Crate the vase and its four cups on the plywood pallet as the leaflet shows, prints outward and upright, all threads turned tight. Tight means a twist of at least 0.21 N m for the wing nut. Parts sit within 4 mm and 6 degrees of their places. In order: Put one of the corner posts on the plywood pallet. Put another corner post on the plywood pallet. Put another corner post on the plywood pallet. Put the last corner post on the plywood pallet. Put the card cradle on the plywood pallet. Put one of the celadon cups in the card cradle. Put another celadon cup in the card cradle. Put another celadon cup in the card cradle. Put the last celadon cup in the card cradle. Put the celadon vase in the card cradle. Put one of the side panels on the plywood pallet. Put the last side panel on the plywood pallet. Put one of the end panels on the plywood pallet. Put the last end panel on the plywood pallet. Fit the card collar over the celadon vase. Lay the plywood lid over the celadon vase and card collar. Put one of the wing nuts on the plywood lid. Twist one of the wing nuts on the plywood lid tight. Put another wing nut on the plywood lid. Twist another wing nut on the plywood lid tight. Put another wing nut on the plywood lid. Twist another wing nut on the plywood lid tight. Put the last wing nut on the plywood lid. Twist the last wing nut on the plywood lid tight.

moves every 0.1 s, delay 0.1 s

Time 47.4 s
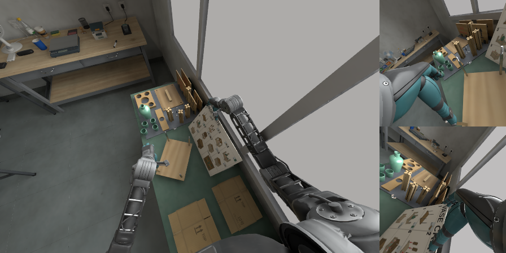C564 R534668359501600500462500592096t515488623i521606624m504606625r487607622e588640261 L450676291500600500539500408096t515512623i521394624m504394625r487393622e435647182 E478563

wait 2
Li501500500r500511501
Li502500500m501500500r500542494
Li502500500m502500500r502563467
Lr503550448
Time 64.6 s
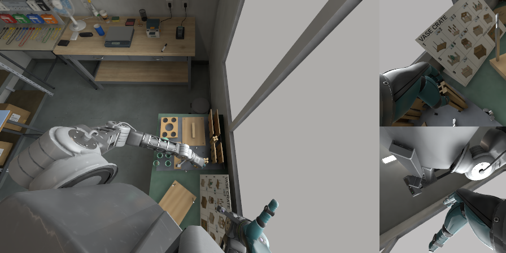C569 R546578224532429562469430436096t515488623i521606624m504606625r487607622e509635127 L513733267500600500408500538025t515471623i523432625m506431624r490460563e417638293 E545569

Lt502475491i499517496m500515495r500500497
Lt502477492i499515496m500513496r500500497
Lt501481494i499511497m499511496r500499497
Lt501484495i499509497m500509497r500499497
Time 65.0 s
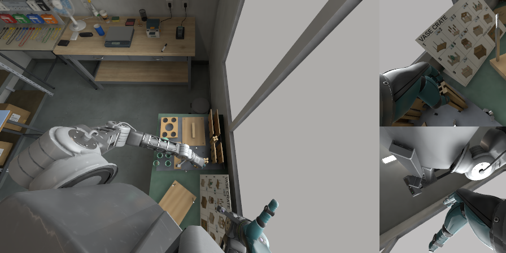C569 R546578224532429562469430436096t515488623i521606624m504606625r487607622e509635127 L513733267500600500408500538025t515472624i523432625m506432625r490459559e417638293 E545569

L500496500t500488497i500508498m500507498
L500487500t500489497i500507498r500499498
L498475496500501500500t501485496i499508498m499508497
L495462488t501482495i499509498m499509497r500499499
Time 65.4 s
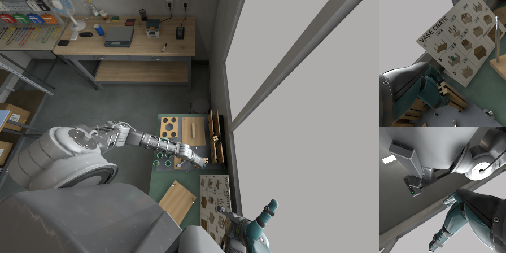C569 R546578224532429562469430436096t515488623i521606624m504606625r487607622e509635127 L513730267500600500408500539026t515473624i524433625m506432625r490458556e415637294 E545569

L490457475500502500500t502478493i498511497m499511496
L485460462500502500500t502474491i498513496m500513495r500499500
L481466454500503500500t503471490i498515496m500514495
L480469450500503500500
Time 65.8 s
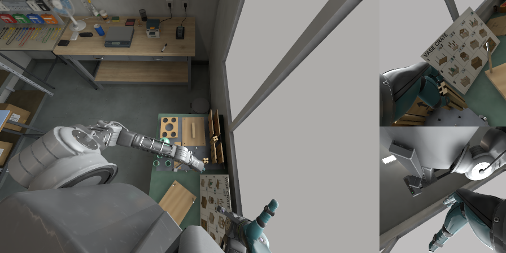C569 R546578224532429562469430436096t515488623i521606624m504606625r487607622e509635127 L509713256500600500409500541025t515473624i523433625m506432625r490457556e405635290 E545569

L480471449500503499500t503472490i499514496
L480473448499503499500t502474491i499513496m499512495
L480474447499503500500t502477492i499511496m499511496
L480475447500503500500t502479493i499510497m500510496
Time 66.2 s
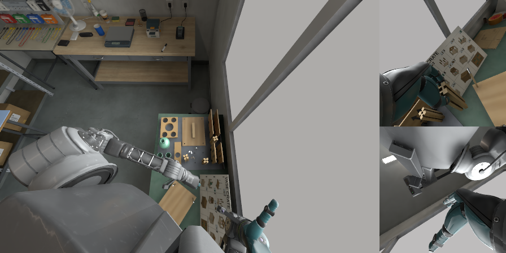C569 R546578224532429562469430436096t515488623i521606624m504606625r487607622e509635127 L501703237501600499410501544025t515473624i524433625m506432625r490457556e399635283 E545569

L479476446500503500500t502481494i499509497m500509497
L478477446499503500500
L479478447499504500500
L479478446500504500500t502480494i498510498
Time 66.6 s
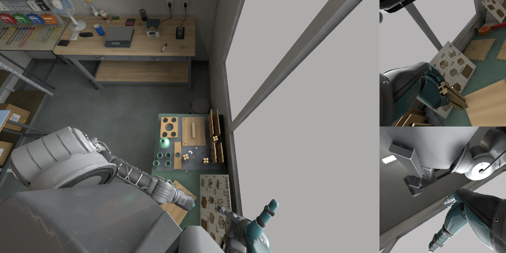C569 R546578224532429562469430436096t515488623i521606624m504606625r487607622e509635127 L492692212501600499413502548026t515473624i524433625m506432625r490457556e391635267 E545569

L478479446500503500500t502478493i498511497m499511496
L478480445499503499500t502477492i498512497
L478482445499503499500
L478483445500503500500
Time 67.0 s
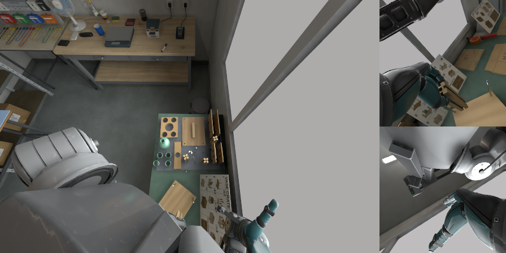C569 R546578224532428562469430436096t515488623i521606624m504606625r487607622e509635127 L483683190502600498415503553025t515473624i523433625m506432625r490457556e386632253 E545569

L479486446500503500500t501485496i500509498m500508497
L481490450499503500500
L485497461499503500500
L490505477i499508498
